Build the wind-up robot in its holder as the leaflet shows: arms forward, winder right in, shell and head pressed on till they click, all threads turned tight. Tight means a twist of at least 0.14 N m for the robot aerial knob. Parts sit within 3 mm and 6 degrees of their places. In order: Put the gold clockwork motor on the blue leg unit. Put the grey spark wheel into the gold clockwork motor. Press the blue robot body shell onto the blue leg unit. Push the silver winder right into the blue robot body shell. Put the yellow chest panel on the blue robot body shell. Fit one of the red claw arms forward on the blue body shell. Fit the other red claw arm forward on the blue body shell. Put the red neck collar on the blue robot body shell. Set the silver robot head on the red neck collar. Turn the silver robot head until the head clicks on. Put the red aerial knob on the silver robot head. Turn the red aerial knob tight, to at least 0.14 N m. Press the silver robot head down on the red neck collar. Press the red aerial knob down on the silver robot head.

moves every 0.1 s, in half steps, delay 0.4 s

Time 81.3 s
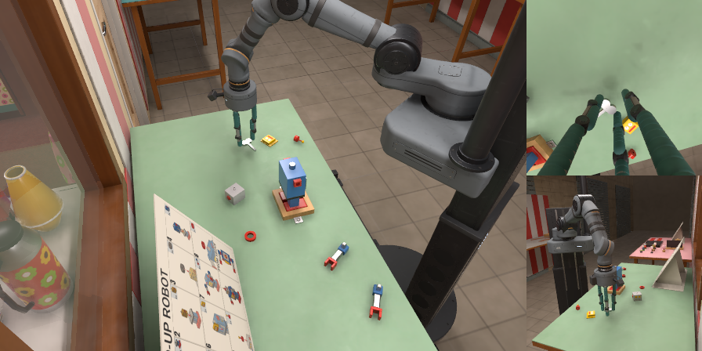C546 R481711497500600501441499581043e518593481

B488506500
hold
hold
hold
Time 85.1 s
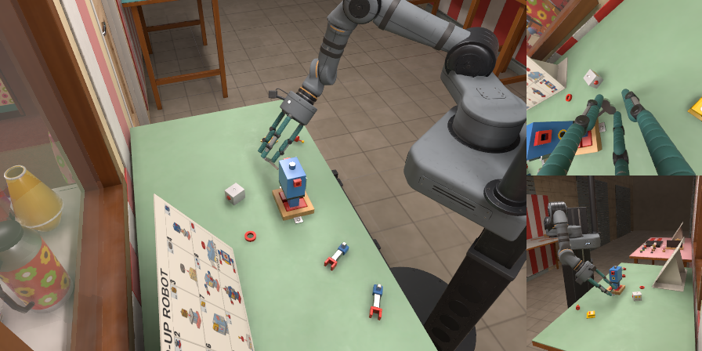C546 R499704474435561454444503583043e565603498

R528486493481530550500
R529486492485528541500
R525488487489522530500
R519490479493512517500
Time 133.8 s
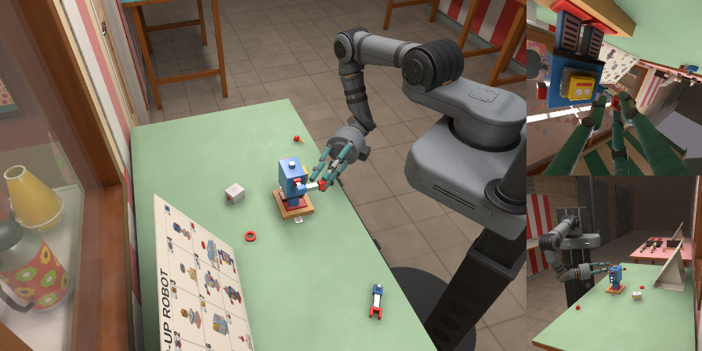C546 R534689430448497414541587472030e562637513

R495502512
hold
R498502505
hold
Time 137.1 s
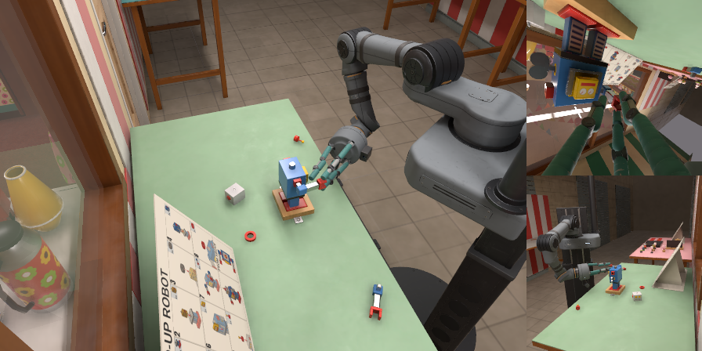C546 R534690432445497417540587471030e564637515

hold
hold
R497502499
R500502496
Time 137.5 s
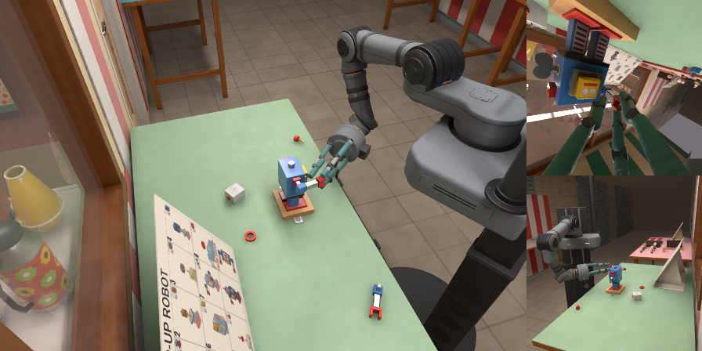C546 R534689433445497416540587471030e564637515

R500502491
R501500488
R503498487
R503498487
hold
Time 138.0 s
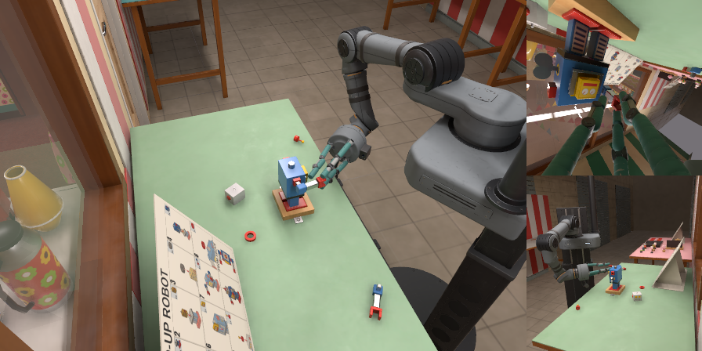C546 R534690432444498417540587471030e565637515

hold
hold
hold
R499500498500502500500
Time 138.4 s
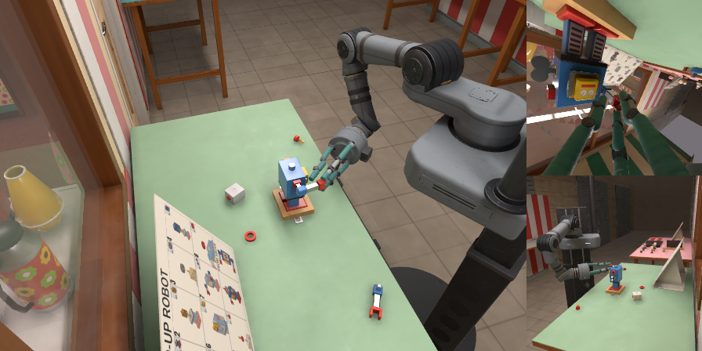C546 R534689430444498417540587471030e564638515

R500500496499506498500
R502500495499510498500
R502498495499510498500
R499498498502508499500
R497500504
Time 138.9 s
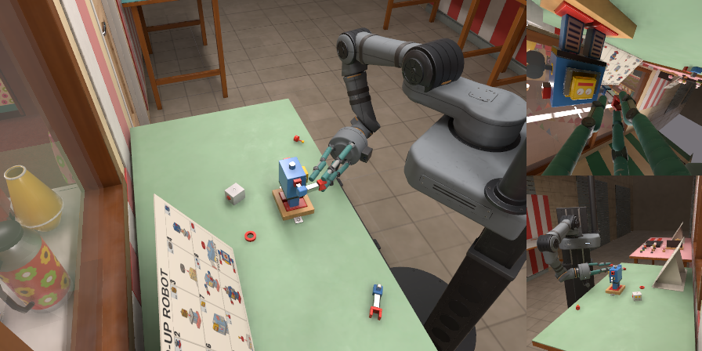C546 R534689430443497418540587470030e565639514

R498500505500500500500
R499500503
hold
R500500500
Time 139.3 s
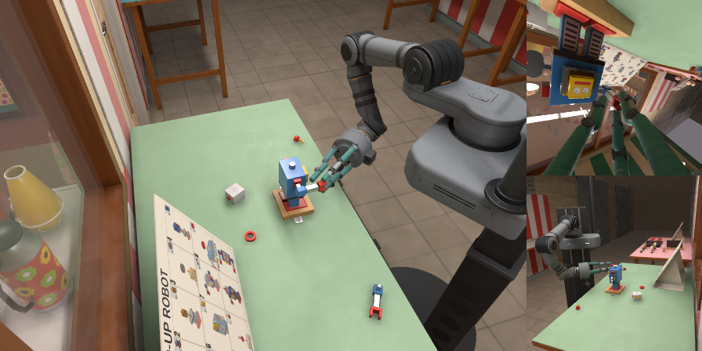C546 R534689429438498422538586467030e568640515

hold
R499500503
R497500508
R496500511
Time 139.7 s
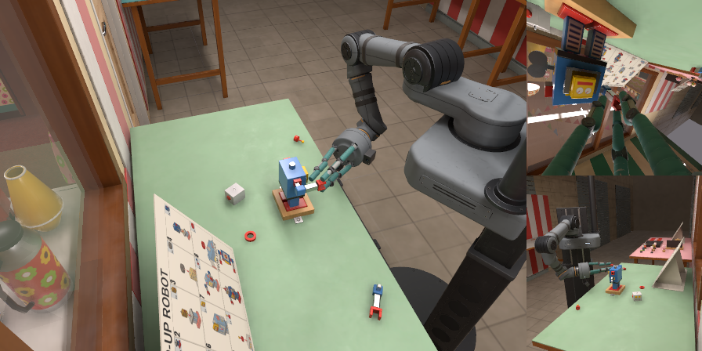C546 R534689429438498421538586467030e568640515

R496502513
R496502513
R496502513
R496502511
R496502506
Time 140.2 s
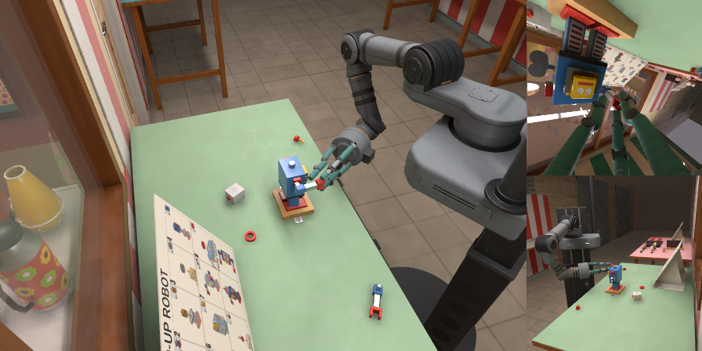C546 R534689431439498421538586468030e567639516

hold
hold
R499502498
R501502493
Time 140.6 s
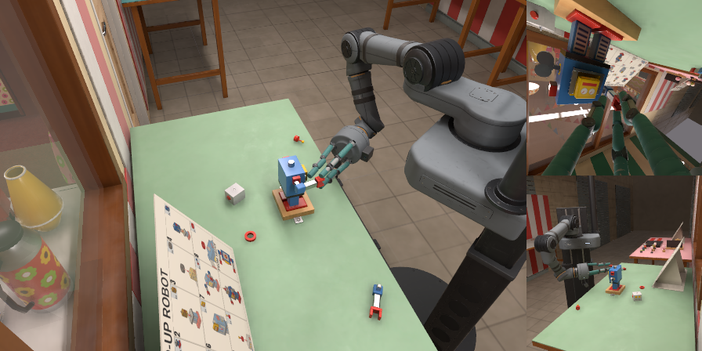C546 R533689433439497421538587468030e568638516

R503500487
R503500485
R503500485
R503500487
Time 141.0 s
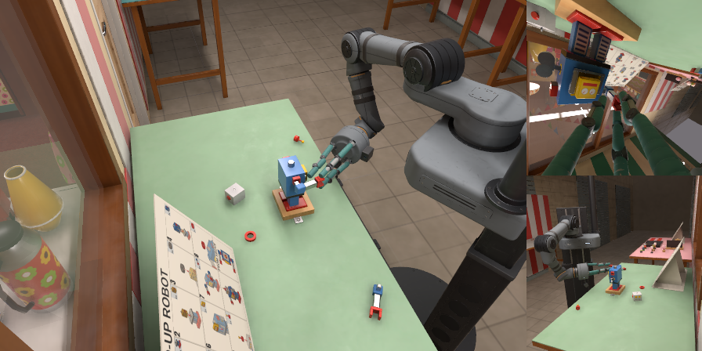C546 R533689433438498421538587468030e568638516

hold
R502500499
hold
hold
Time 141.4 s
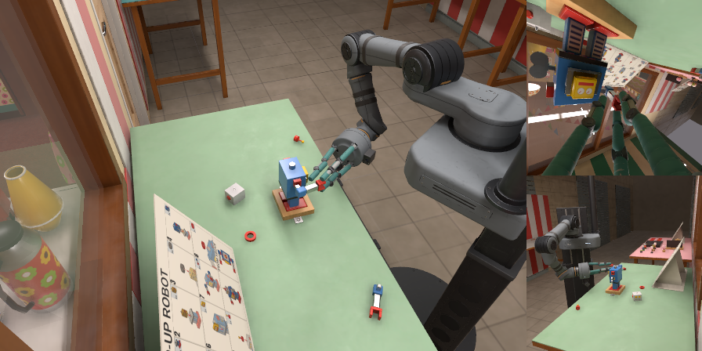C546 R534689430438498422538586467030e568640515

hold
R504500498500502500500
R508500498498506501500
R506498504
R502498508
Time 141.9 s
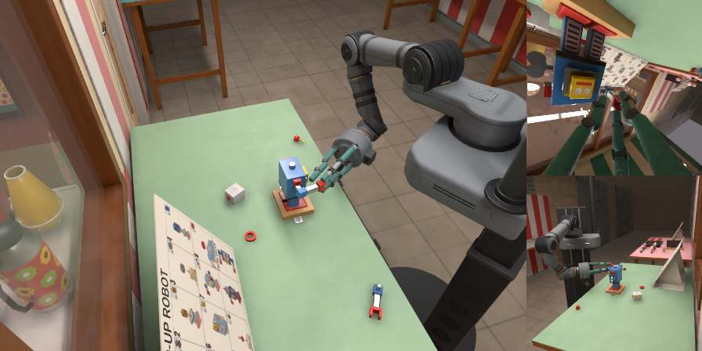C546 R534689429438498422538586467030e568640515

R499500507
hold
hold
hold
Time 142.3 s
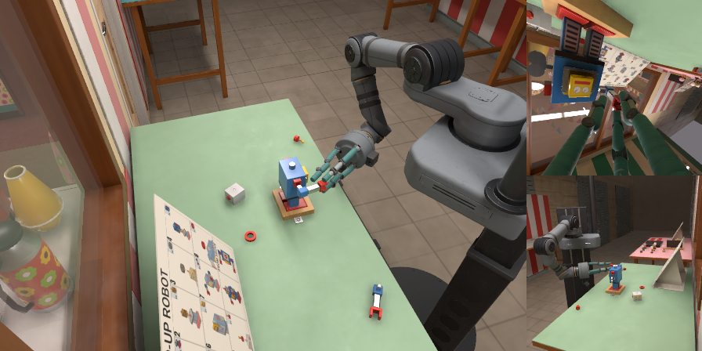C546 R535689430436497423537586466030e571641516

R497500504
R496500509
R496502511
R496502511
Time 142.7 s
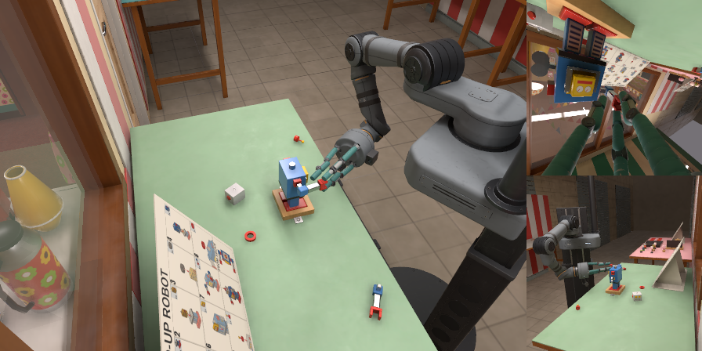C546 R535689430436497423537586466030e571641517

R496500511
R496500511
R497500508
hold
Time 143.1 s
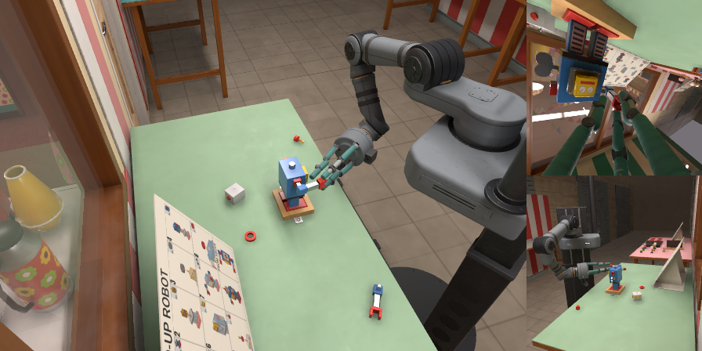C546 R534689432436497423537586466030e570640517

R497502504
hold
hold
R499502498
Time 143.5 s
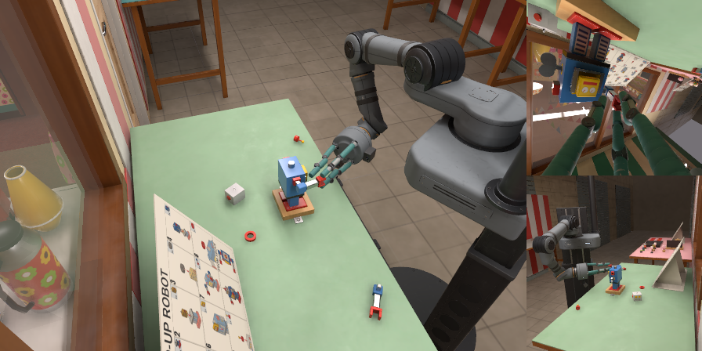C546 R534689433437497423537586466030e570640517

R499502494
R502500490
R503500487
R504498487500500500500
R504498489
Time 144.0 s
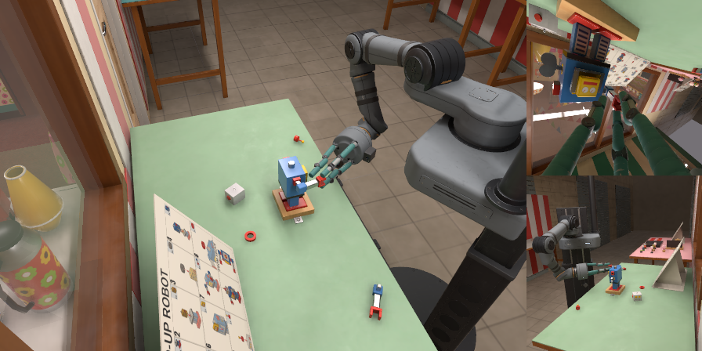C546 R534689433436497423537586466030e570640517

R502500495
hold
hold
hold
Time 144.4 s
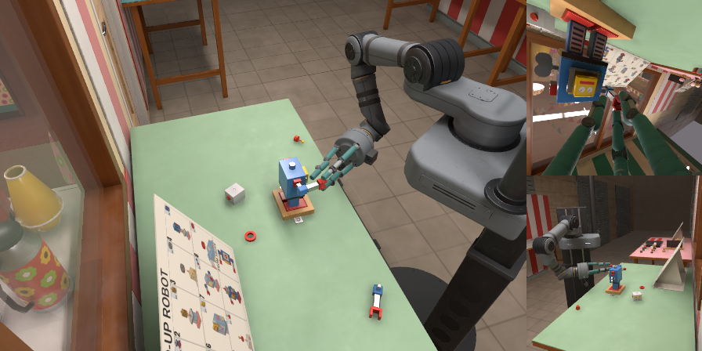C546 R535689430436497424537586466030e571641517

R498502496500504500500
R497502495501506497500
R499500498
R499500503500502500500
hold
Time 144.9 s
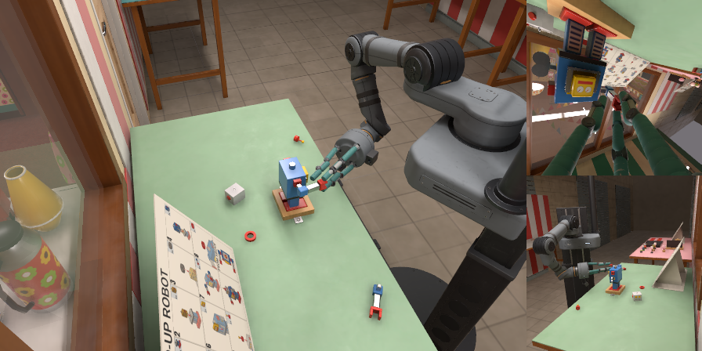C546 R535689430436497423537586466030e571641517

hold
hold
R499500503
R497500508
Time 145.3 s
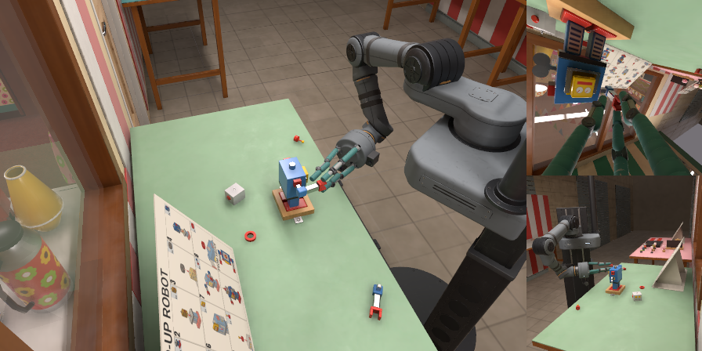C546 R534689430433498425537586465030e572642517

R496500511
R496502511
R496502513
R496502513
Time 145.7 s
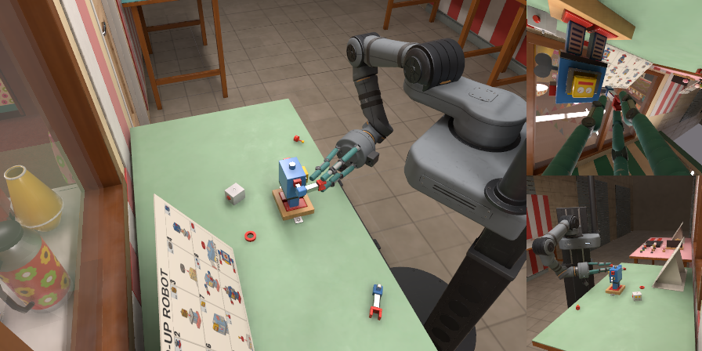C546 R534689431433498426537586465030e572642517

R495502512
R496502509
hold
hold
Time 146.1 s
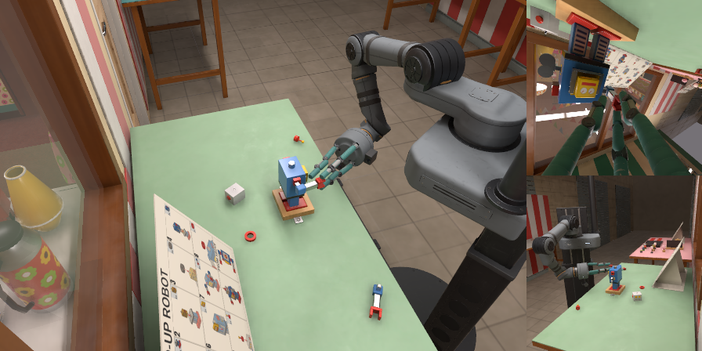C546 R534689433434497425537586465030e571641517

hold
R499502498
R501502493
R502500490
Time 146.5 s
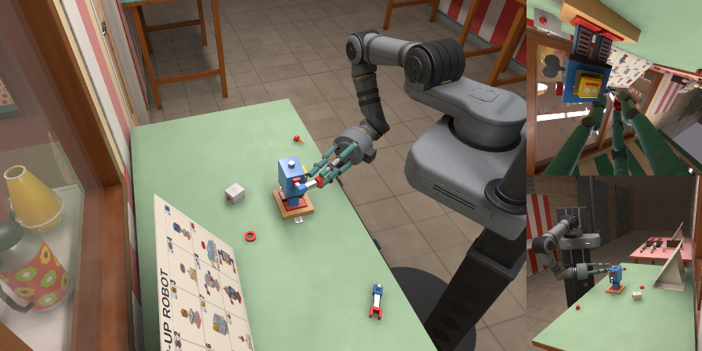C546 R534689433434497425537586465030e572641517

R503498487
R503500487
R503500492
R503500496
hold
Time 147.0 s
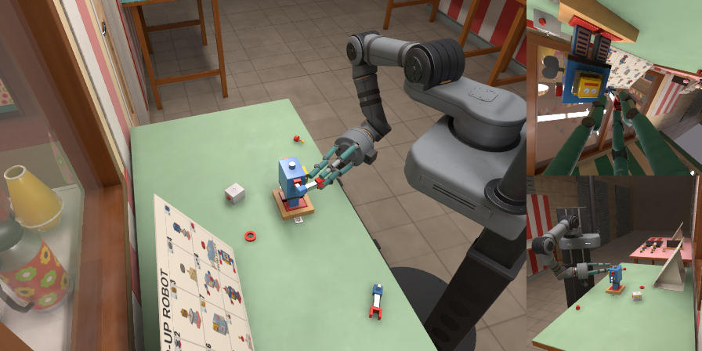C546 R534690432433498426537586465030e572642517

hold
hold
R501500497500502500500
R503500496499508498500
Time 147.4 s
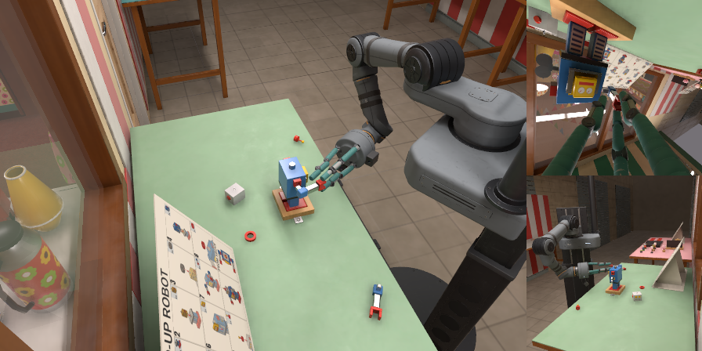C546 R534690430433498426537586465030e572642517

R504498495499512498500
R506496495499512498500
R506498495501512497500
R504500495500512496500
R504498494498512496500
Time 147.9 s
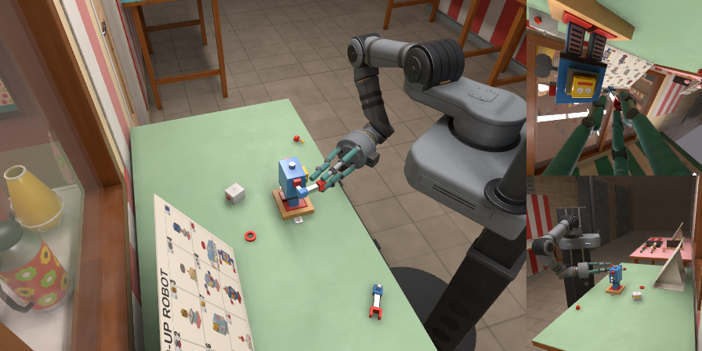C546 R534690430431498427536586464030e574644517

R504498494499510498500
R504498494499510498500e546522497
R504498495498512496500
R504498498499508498500
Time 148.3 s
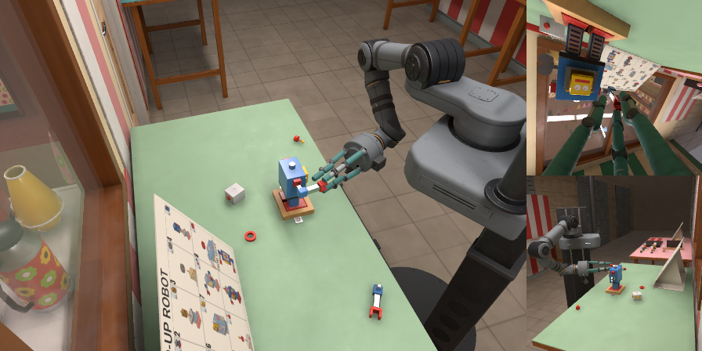C546 R536689429423499436534585459030e584650518

R500498504
R497500508500500500500
R496500509
R497500508
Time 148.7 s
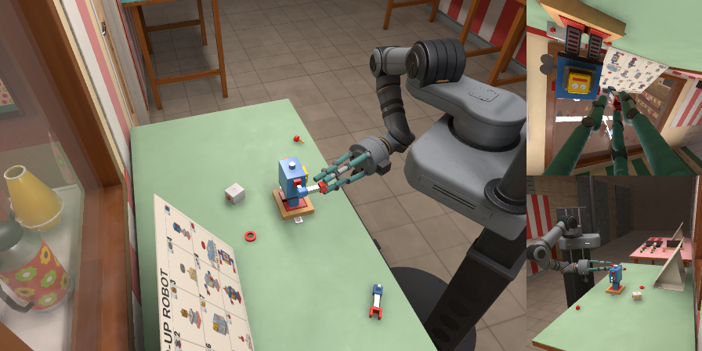C546 R536689428418500443531584455030e594654518

hold
hold
hold
R498500505
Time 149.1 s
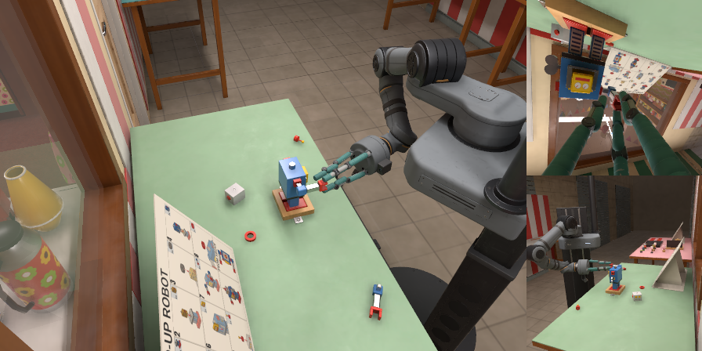C546 R536689429418500443531584455030e593653518

R496500511
R497500513
R496500511
R496500511
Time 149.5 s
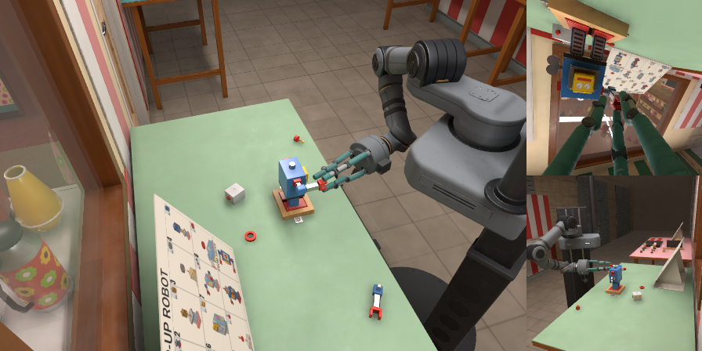C546 R536689430418500443531584455030e593652519

R497500508
R497500508
hold
hold
